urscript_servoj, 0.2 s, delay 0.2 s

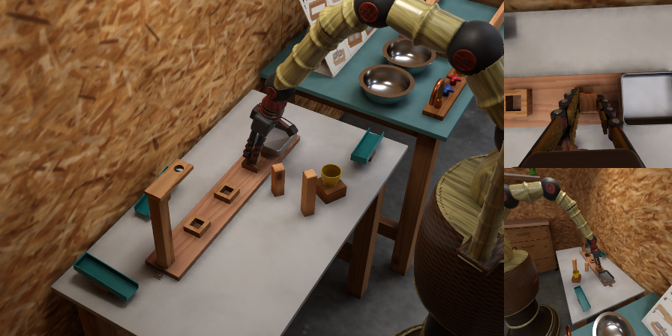R joints -13 43 28 78 5 15 -8, 723 168 58, 27 8 -96, 29 -96 0, 29. Torso joints 265. Base. Camera -412 1194 1415, 55 -49 -68, -67 -74 0
servoj([-0.2283, 0.7429, 0.4834, 1.3619, 0.0816, 0.2604, -0.1381])
rq_move(200)
set_torso([0.265])
set_base([0.000, 0.000, 0.0000])

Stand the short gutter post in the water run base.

servoj([-0.2263, 0.7547, 0.4882, 1.3548, 0.0927, 0.2493, -0.1511])
rq_move(174)
